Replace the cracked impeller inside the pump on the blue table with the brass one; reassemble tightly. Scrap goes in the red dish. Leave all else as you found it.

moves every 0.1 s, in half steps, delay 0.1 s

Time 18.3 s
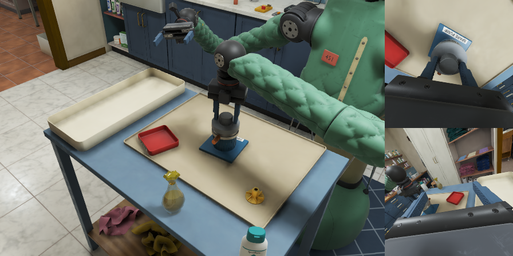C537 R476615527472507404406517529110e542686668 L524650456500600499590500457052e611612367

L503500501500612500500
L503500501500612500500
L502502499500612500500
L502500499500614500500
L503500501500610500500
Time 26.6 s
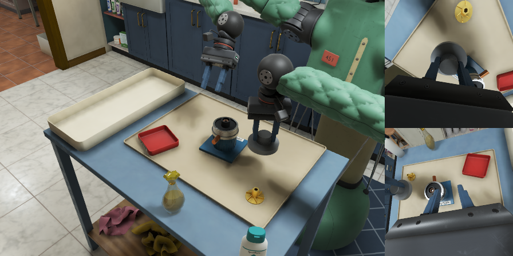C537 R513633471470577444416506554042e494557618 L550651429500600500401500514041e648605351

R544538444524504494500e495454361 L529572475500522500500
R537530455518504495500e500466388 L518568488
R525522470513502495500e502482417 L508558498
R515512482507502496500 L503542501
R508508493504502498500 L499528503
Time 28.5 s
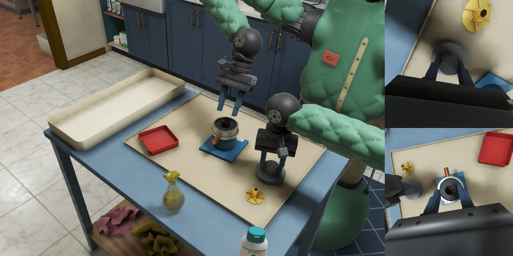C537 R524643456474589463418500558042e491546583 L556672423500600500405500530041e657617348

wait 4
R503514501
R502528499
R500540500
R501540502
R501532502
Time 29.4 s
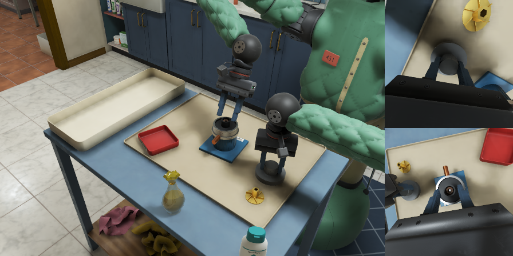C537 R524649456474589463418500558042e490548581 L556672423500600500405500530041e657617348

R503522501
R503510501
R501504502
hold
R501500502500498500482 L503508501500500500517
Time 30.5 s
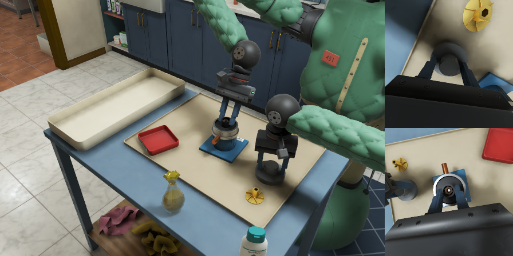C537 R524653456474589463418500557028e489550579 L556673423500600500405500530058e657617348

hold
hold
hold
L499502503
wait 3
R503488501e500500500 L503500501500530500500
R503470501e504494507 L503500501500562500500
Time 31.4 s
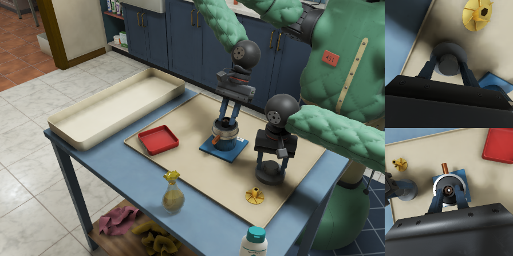C537 R524653456474589463418500557028e489550579 L556673423500600500405500530058e657617348

R501454502e510484515 L501500502500584500500
R497446504e513480520 L501502502500590500500
R481442515e511488542 L501502502500596500500
R460448531e506502565 L500500500500596500500
R436468549e501524584 L501500502500596500500
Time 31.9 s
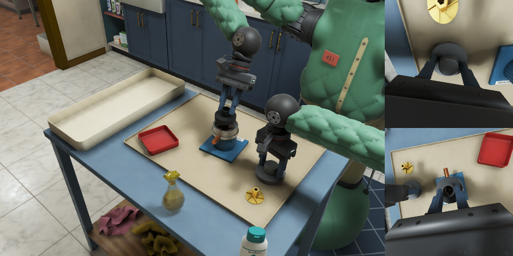C537 R522641457474589463418500557028e492546586 L556673423500600500446500584058e657617348

R421492559e495540591 L501500502500594500500
R420522558e491550578 L501502502500580500500
R426544552e488554561 L500498500501562502500
R439566543e485556543 L502486499501534502500
R448580538e484556529 L503468501501514502500
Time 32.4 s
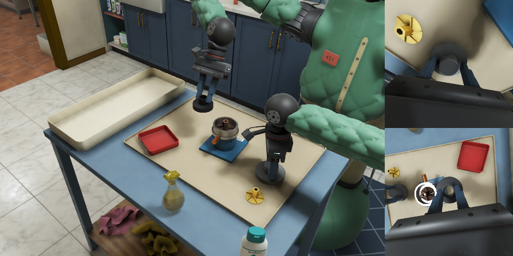C537 R504641470475589463418501557028e491555608 L556673423500600500517500598058e657616348

R456586536e485552522 L496448505502504504500
R461582533 L488442507504506507500
R475578521e492512489 L477462513509512516500
R489568508e493494470 L468490517513520523500
R498554501 L462508518517522527500
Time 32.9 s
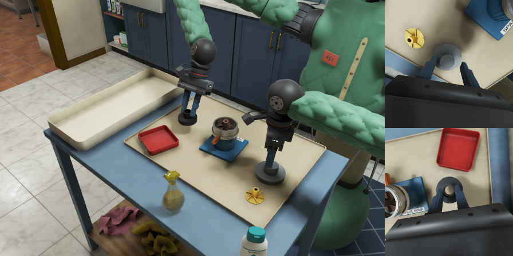C537 R492662479475589462418501557028e488567615 L553662425495600503528498596058e657612348

R503542501 L461514521518524529460
R501528502 L461512524516524530460
R503518501 L459512525516524530460
R503510501 L459512525518524529466e507538501
L461512524518524529500e506544503
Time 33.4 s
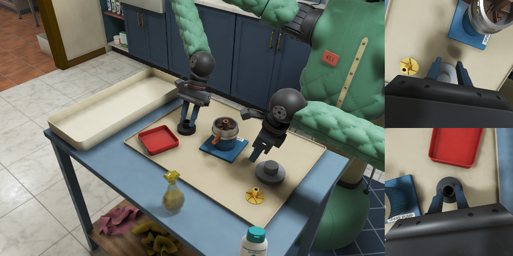C537 R491672479474589463418500557028e486568612 L542664431473594521548494587026e661622348

L461512524516524530500e505550504
L462512523516522530500e503548505
L466512521517520527500e501548506
L469508519515520524500
L473508517512516521500
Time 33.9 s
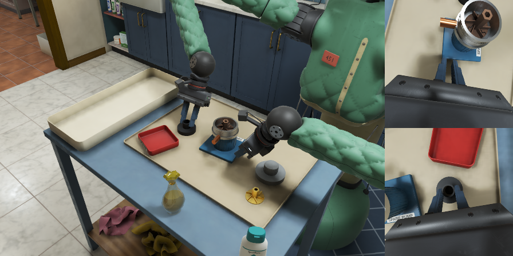C537 R491672479474589463418500557028e486568612 L532667437458581542567496575013e662634349

L478506514510512518500
L488504511507510512500
L492502507504506507500
L497502504502502504500
hold
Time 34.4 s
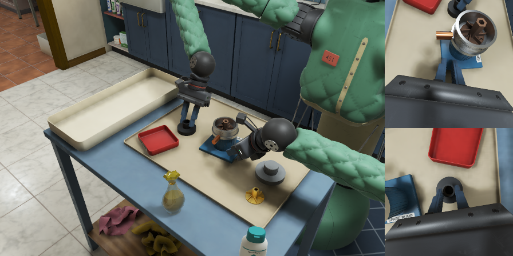C537 R491672479474589462418500557028e486568612 L527668440453571552575500567013e662641350

hold
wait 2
R504502500502500499513
hold
hold
R502496499
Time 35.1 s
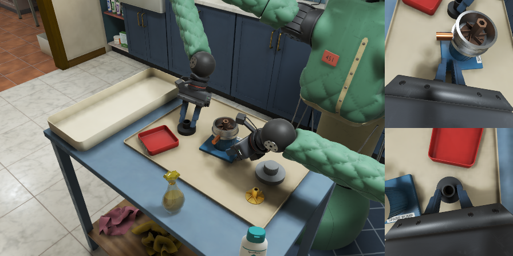C537 R492672479474589463418500557041e486568611 L527668440453571553575500567013e662641350

R503484501
R503468501
R504446500
R509428495
R525420484509500495500
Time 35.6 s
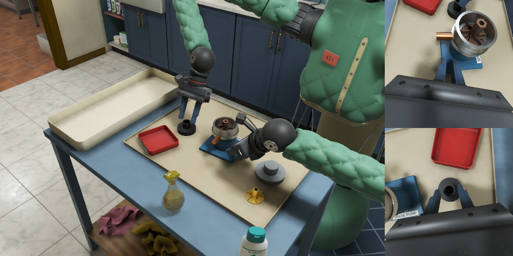C537 R492666479475589463418500557041e488565613 L527668440453571552575500567013e662641350

R544420471518498490500e513434445
R557426459524498485500e510432419
R566436454527498483492e511436407
R573454451527498483500e509444392
R577472449525498484500e506458387
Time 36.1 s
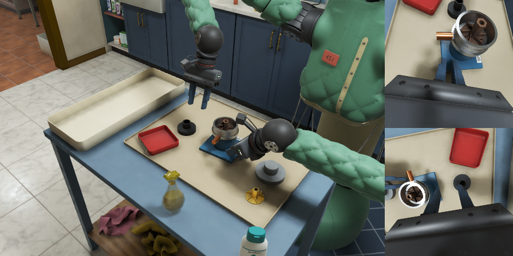C537 R502646471484596477417500556040e492549601 L527668440453571553575500567013e662641350

R573490451523498483500
R568504453521498484500
R555512463517498489500
R544514471511498492500e496504427
R529514482508500493500e494510451
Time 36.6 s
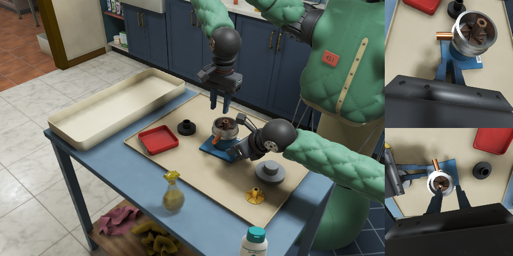C537 R519644459497600496416500555033e494541575 L527668440453571553575500567013e662641350

R519510489e496510463
R510506497502500499500
hold
hold
hold
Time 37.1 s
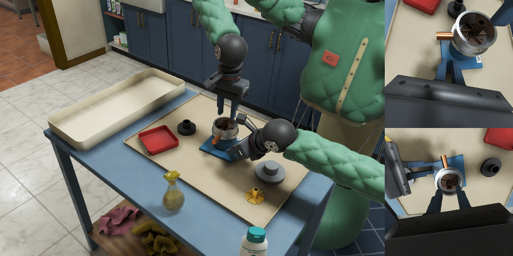C537 R524645456500600500416500555033e494541568 L527668440453571553575500567013e662641350

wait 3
R501514502 L498512505
R501528502e488522486 L496524509
R499538503e482530485 L495528507
R498540501e481532483 L497524504
R501532502e487524484 L499518503
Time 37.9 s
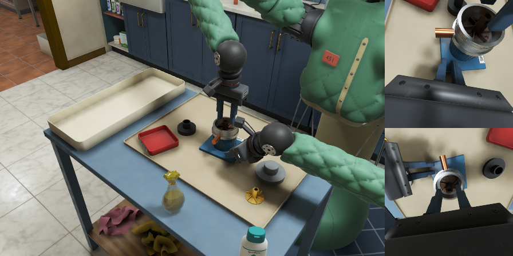C537 R524651456500600500416500555033e492544567 L526672441453571553575500567013e661643351

R503522501e491520487 L501518502
R501512502 L501516502
hold
hold
R500500500500500500467
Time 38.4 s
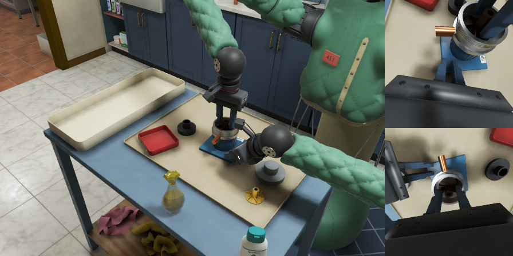C537 R524655456500600500416500555033e491547566 L526673441452570553575500567013e662644351

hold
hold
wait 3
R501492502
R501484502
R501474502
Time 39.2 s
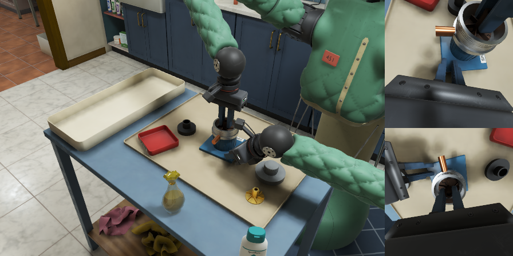C537 R524655456500600500416500555016e491547566 L526673441452570553575500567013e662644351

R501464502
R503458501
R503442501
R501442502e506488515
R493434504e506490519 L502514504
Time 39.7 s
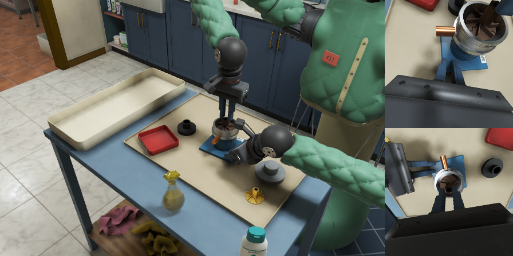C537 R524646456500600500416500555017e493543569 L526673441452570553575500567013e662644351

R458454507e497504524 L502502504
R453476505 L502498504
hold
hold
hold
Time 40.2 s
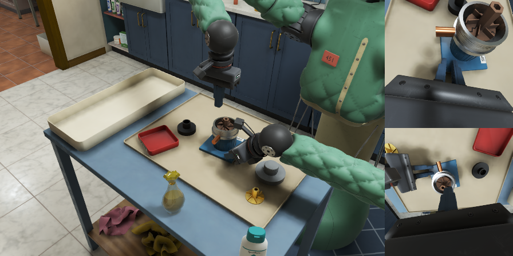C537 R517636457500600500416500555000e493543574 L526673441453571553575500567013e661644351

R512512500500500500534
R521524500
R528534501
R530536500
R523530501
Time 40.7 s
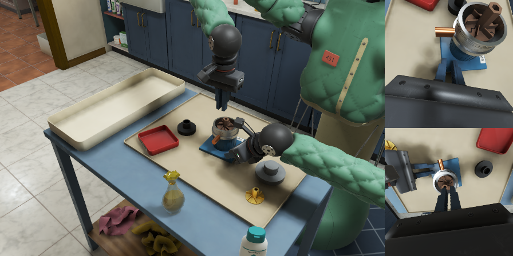C537 R520640456500600500416500555019e493542572 L526673441453571553575500567013e661643351

R516520500
R508508502
R504504503e495510491
Re494510494
hold
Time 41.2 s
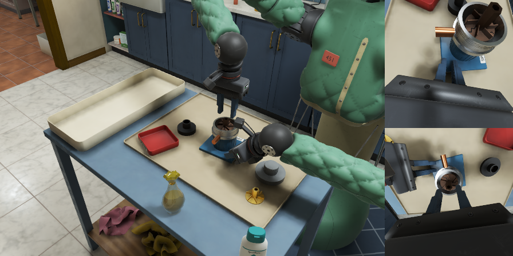C537 R524644456500600500416500555034e493543570 L526673441453571553575500567013e661643351

hold
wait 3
R501512502
R501524502 L501502502
R501532502501500502500 L501506502
R500534500e489518481 L502510504
